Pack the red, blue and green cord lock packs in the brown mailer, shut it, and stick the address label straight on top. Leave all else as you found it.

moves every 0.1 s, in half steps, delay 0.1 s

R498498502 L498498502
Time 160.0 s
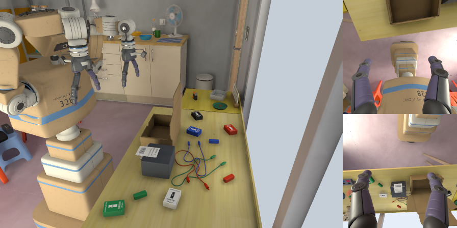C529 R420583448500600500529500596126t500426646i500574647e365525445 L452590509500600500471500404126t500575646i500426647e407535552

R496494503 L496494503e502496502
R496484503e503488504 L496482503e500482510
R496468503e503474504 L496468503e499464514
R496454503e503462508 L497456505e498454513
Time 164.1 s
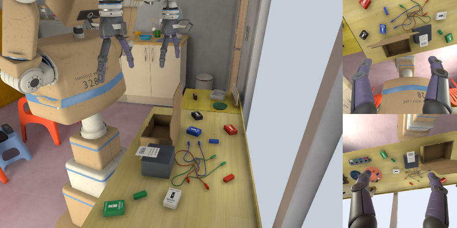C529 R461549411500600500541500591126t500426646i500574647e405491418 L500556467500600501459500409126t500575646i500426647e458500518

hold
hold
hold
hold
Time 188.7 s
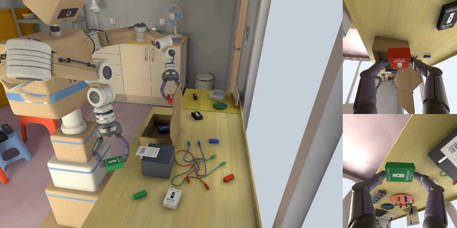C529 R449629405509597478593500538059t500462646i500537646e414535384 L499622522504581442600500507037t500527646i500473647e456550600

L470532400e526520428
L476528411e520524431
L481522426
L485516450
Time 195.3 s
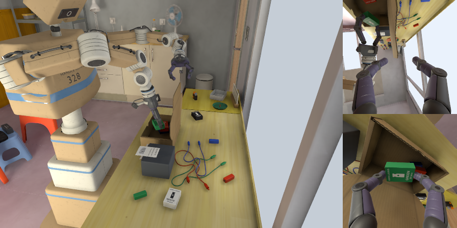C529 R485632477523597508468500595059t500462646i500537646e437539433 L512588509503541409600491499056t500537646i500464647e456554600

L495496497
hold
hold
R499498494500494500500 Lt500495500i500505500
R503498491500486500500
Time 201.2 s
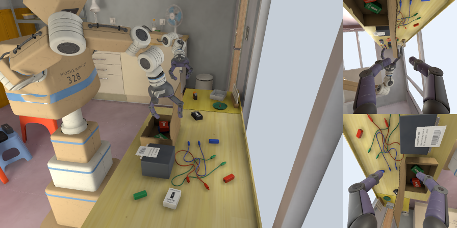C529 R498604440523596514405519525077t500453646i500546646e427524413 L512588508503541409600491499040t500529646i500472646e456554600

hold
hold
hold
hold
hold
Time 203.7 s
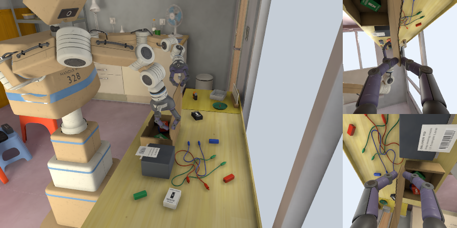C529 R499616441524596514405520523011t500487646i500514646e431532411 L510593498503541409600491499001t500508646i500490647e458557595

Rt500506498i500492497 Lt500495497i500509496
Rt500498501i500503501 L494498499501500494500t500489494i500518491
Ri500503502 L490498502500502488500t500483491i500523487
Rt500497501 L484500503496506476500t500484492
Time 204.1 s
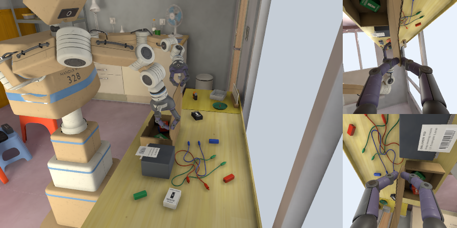C529 R499616441524596514405520523004t500490645i500510645e431532411 L510593498504541409599488499000t500507645i500492646e458557595

L480502504494510465500
L474504505493512450500e491508528
L472508505494512442500
L472514505495512440500
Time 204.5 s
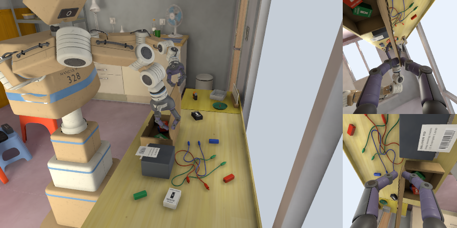C529 R499616441524596514405520523008t500488646i500512647e431532411 L506593499508535407592461493000t500507645i500493646e456558601

L474520505497512438500
Ri500499499 L476526504497510438500
L478532504497508438500
L480538504495504438500i500519490
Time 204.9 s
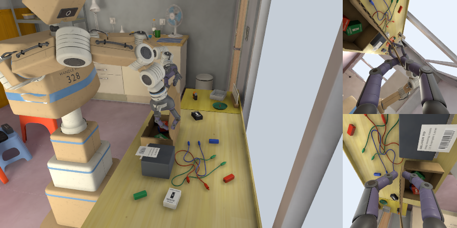C529 R498616441524596514405521523008t500487646i500512647e431532411 L502595500514526404565425490000t500508646i500494645e453561607

L484542503493500436500
L488540502490498435500
L490536502488500435500
L492534501489500437500
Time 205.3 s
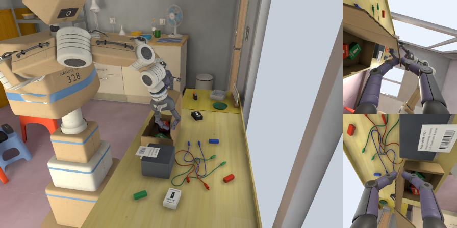C529 R499616441524596514405520523008t500487646i500512646e431533412 L499601500522511403525403495000t500508646i500494646e450570610

L494534499488500435500
L498532498489498437500e501558463
L502532498489498439500
L504530497490500445500
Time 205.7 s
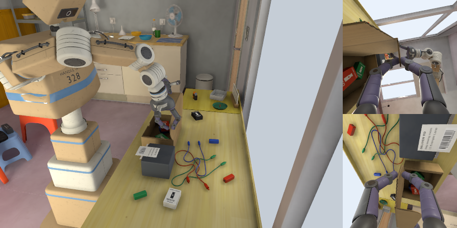C529 R499616441524596514405521523008t500487646i500512646e431533411 L499607500523492403480402504000t500507645i500494646e449581606

L504522497492500455500
L502516498494500469500
L500508500496500480500
L498502500499500496500
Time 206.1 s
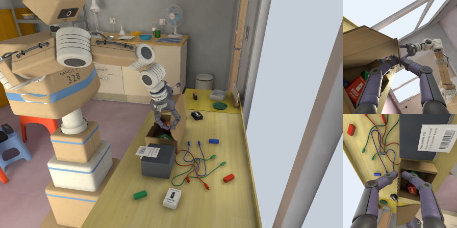C529 R499616441524596514405520523008t500487646i500512646e431533411 L500611500518480404453412509000t500507645i500493646e449591598

L496498499502498510500
L494490499504498524500
L492484501506500533500
L490478502510500547500
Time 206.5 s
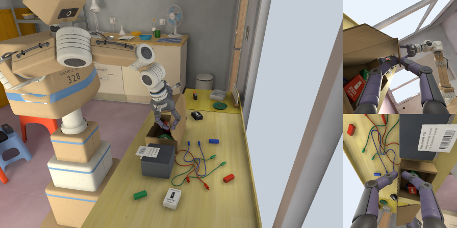C529 R499616441524596514405520523008t500487646i500512646e431533411 L500609500521483404462408508000t500507645i500493646e449590599

L492474499512500555500
L494470499513500559500
L496470501511502561500
L500468500511502561500
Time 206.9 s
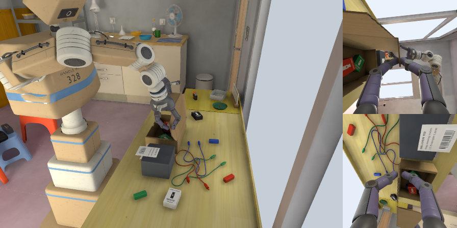C529 R499616441524596514405520523008t500487646i500512646e431533411 L499605500524500403500400500000t500507645i500493646e449580607

L502470498513500559500
L504474497511500551500e512450498
L504476497510500543500
L502484498505500530500
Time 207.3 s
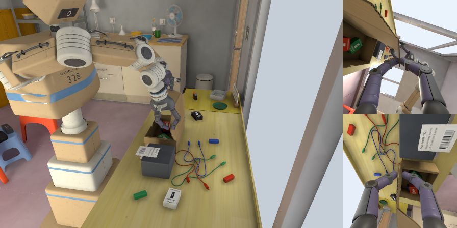C529 R499616441524596514405520523008t500487646i500512646e431533411 L500601500521517404539408492000t500506645i500493646e451569610

L500488498503500518500
hold
hold
hold
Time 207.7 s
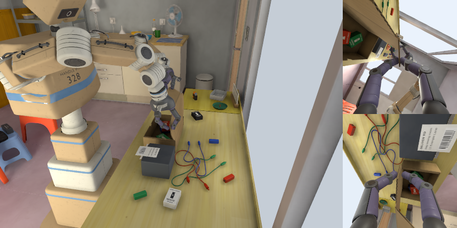C529 R499616441524596514405520523008t500487646i500512646e431533411 L500599500519521404549413490000t500506645i500493646e451565609

Lt500492496i500511495
Lt500501500i500501500
Lt500502500i500498500
Lt500504500i500496500
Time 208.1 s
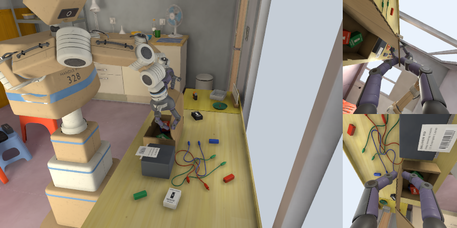C529 R499616441524596514405520523008t500487646i500512646e431533411 L500599500518521404549413490000t500508646i500491647e451565609

Lt500510500i500490500
Lt500521500i500481500
Lt500516500i500484500
Lt500509500i500490500
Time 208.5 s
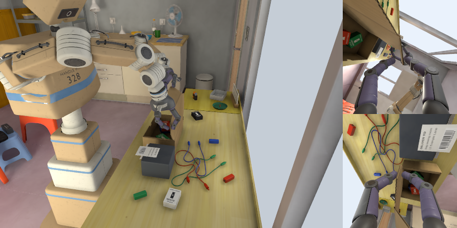C529 R499616441524596514405520523008t500487646i500512646e431533411 L500599500518521404549413490028t500524646i500479647e451565609

hold
hold
L497496505500500502500
L496492513
L495488527501500504500
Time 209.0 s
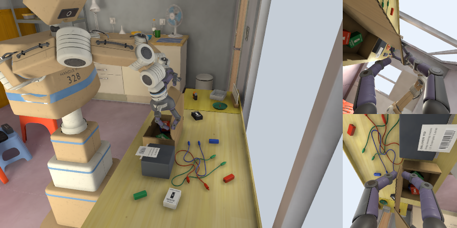C529 R499616441524596514405520523008t500487646i500512646e431533411 L500599500518521404549414490039t500528646i500472647e451565610

L492484544503500508500
L494486546508498511500
L500490535515492514500
L508496521526486518500
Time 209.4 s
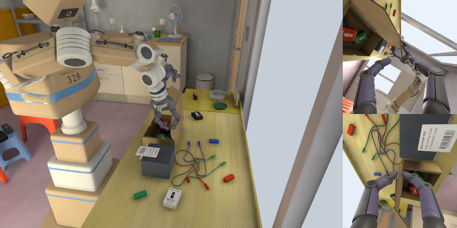C529 R499616441524596514405520523008t500487646i500512646e431533411 L499597508518524405554416489039t500528646i500472647e448562615

L514502510534480522500
L519504505541474527500
L521506504546472528500
L526506508550470530500
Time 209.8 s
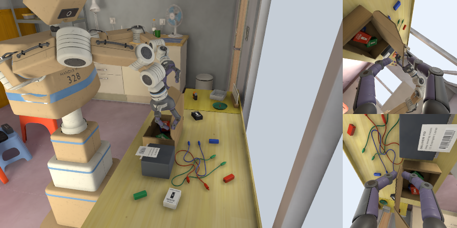C529 R499616441524596514405520523008t500487646i500512646e431533411 L503598512524547415568429480039t500528646i500472647e449553614

L528508507552468529500
L525508506550468530500
L525508506550470532500
L521508504546472528500
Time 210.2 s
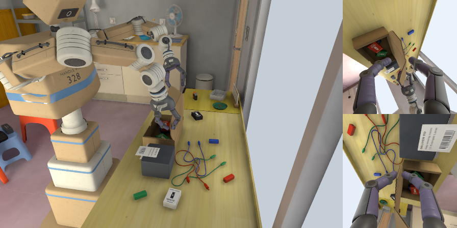C529 R499616441524596514405520523008t500487646i500512646e431533411 L509601514527578443585453476039t500528646i500472647e455539597

L517506503541476523500
L513506504532480519500
L508502501521486513500
L502500502513492506500
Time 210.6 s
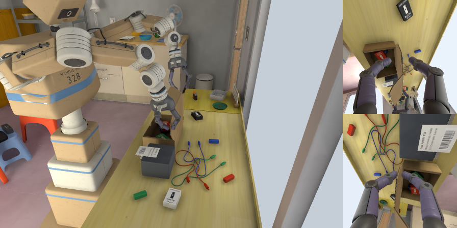C529 R499616441524596514405520523008t500487646i500512646e431532411 L513604516519594472595476482039t500528646i500472647e457532572

hold
L496498501
hold
hold
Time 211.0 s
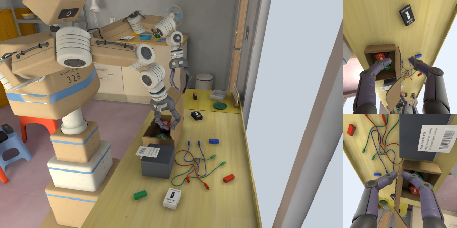C529 R499616441524596514405520523008t500487646i500512646e431532411 L514604516517596478597479485039t500528646i500472647e456531565

hold
L496500503
L495500505
L495500505
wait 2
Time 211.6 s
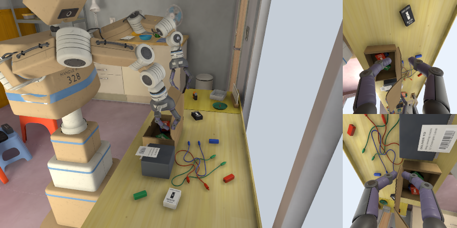C529 R499616441524596514405520523008t500487646i500512646e431532411 L514604517517596478597479484039t500528646i500472647e456531565

Rt500505500i500496500 L496504499t500495500i500505500
L495514497498500502500
Rt500505500i500496500 L493526495i500505500
Rt500501500i500496500 L493534495t500496500i500505500
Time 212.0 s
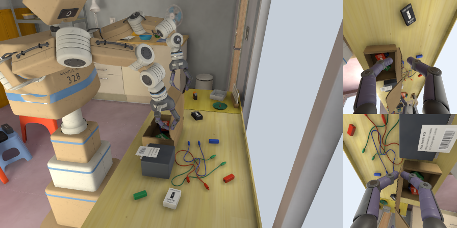C529 R499616441524596514405520523002t500491646i500509646e431532411 L514607516516596478597480485031t500524646i500476647e457532565

R498498500500502500500t500504498i500495498 L495538493t500496500i500505500
Rt500510495i500486493 L495538495t500496500i500505500
Rt500515492i500479488 L495528495t500496500i500505500
Rt500515492i500478488 L495518497t500496500i500505500
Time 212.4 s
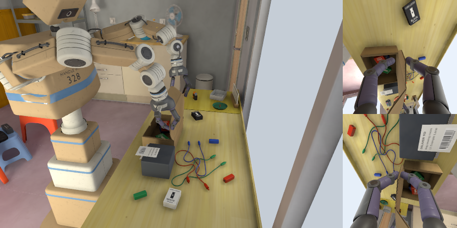C529 R499616441524596514405520524000t500492646i500507646e431533411 L514615515516596477597480484021t500520646i500482647e458537565

Rt500515492 Lt500496500i500505500
Lt500495500i500505500
Lt500495500i500505500
Lt500495500i500505500
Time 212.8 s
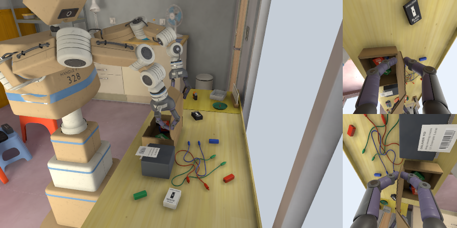C529 R499616441524596514405520524000t500493645i500507646e431533411 L513616514516596477597480485010t500514646i500487647e459539565

Lt500495500i500505500
Lt500495500i500505500
R494496503500506500500 L492498503500494500500t500495500i500505500
R491496504500512502500 L490498502500488502500t500497498i500506497
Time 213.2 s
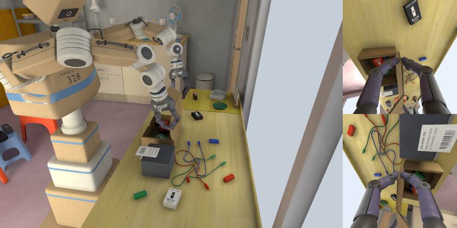C529 R499616441524596514405520524000t500493645i500507646e431533411 L513616514516596477597480485001t500509646i500492647e459538565

R485496505501524504500 L484500503501476504500t500491495i500514492
R481498507501536506500 L480500500499464508500t500486492i500522487
R477498510505548507500 L472498501498452511500t500485492i500522488
R474498515508556509500 L469498497498446511500t500485492e499498492
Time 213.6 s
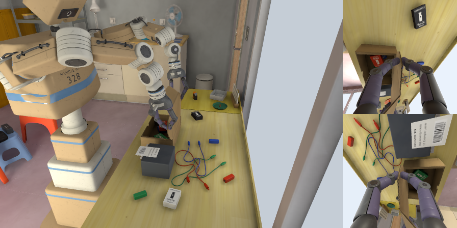C529 R496616442523597510411517543000t500493645i500507646e431532412 L511617515517597481599484505000t500508645i500494646e459539565

R473498519510558508500 L468498494496442511500e501504492
R474498523512560508500 L467496488492440512500e503508491
R476498527513562506500 L467498486490438512500
R479500528515562503500 L469500483488438510500
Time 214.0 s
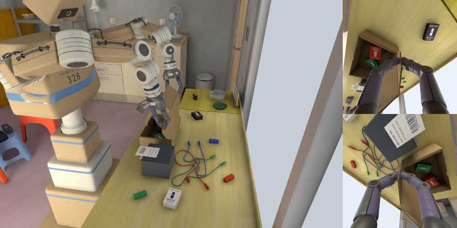C529 R491617445521597507436508577000t500493645i500506646e431533411 L505617514516597484589492546000t500508645i500495646e459539566

R479502530516560501500 L468502481485440507500e503512508
R479502530518560499500 L470502479483440505500e502506512
R481504530519560494500 L472504479480442502500e504512520
R483506529521558490500e499516482 L472506479477442498500e505520526
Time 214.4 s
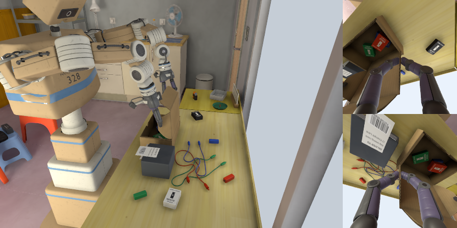C529 R488617450525596508475498597000t500493645i500506646e431536409 L500617510519596482561503579000t500508645i500494646e460540568

R483508529521556484500e499520482 L472508481473444495500
R483508529523552480500e499520484 L474508480472446491500
R483510528518546476500 L474510482475454486500
R484514521514536475500 L475512486479464484500
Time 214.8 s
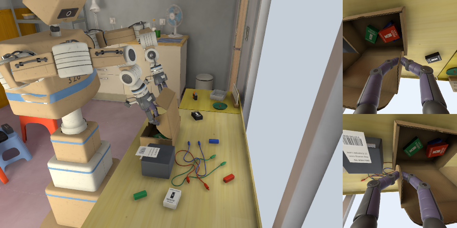C529 R485619456540591510512484598000t500493645i500507646e431540406 L495619506533591475527517595000t500508645i500494646e461545574

R482516515507522472500 L477516494482478479500
R479520508503508469500 L478520500485490472500
R474528503498494464500 L477528506487506464500
R471534499495484458500 L474534511491518459500
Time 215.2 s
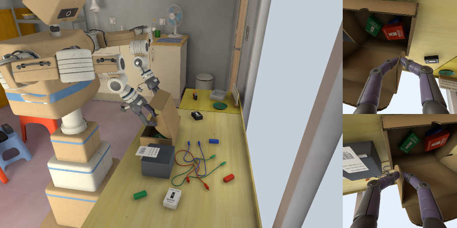C529 R482623459559580507521476595000t500493645i500507646e432544406 L491623505552580470518525595000t500507645i500494646e461550576

R473534497489478459500 L476534514495522458500
R477528496488476466500 L482528513498522464500
R485520495488482476500t500513494i500477487 L488520512501518473500
R489512494491490485500 L492510510503512483500t500487494i500523487
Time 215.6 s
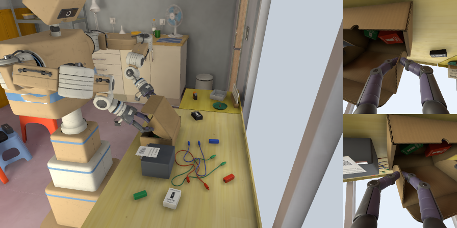C529 R478629458577563513501480598000t500494645i500507646e432554402 L487629507565563458537521590000t500507644i500494646e461562585

R493504497
hold
L498496498
hold
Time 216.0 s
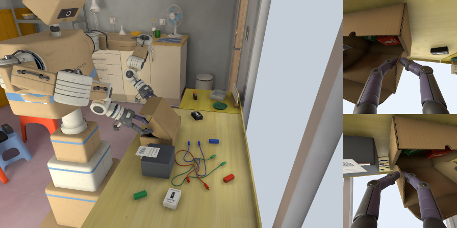C529 R477630458579560513497482598000t500494645i500507646e430558399 L487630508567560457542518589000t500507645i500494646e460565589

hold
hold
L500496498
L500494498
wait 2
L498496498
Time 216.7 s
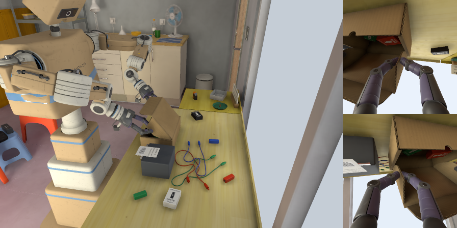C529 R477630457579560513497482598000t500494645i500507646e430558398 L487630507567560456542518589000t500507645i500494646e460565589

hold
Lt500493497i500512494
Lt500499500i500501500
Lt500502500i500498500
Lt500504500i500496500
Lt500511500i500488499
Lt500522500i500480500
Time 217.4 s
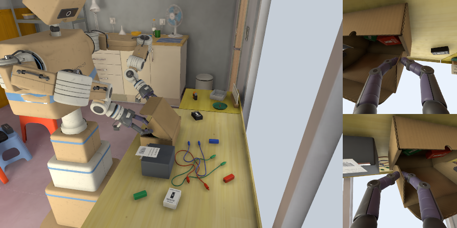C529 R477630457579560513497482598000t500494645i500507646e430558398 L487630507567560456542518589002t500510645i500491647e460565589

Rt500512495i500476486 Lt500518500
Lt500508500i500490500
hold
Lt500498501
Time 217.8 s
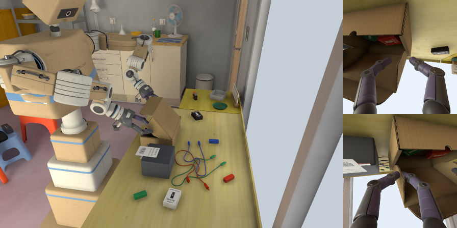C529 R477630457579560513497482598000t500493645i500507646e430558398 L487630507567560456542518589040t500530645i500473647e460565589

L494498501498500502500
L490500502497504507500
L481502506496508513500
L472504511494514521500
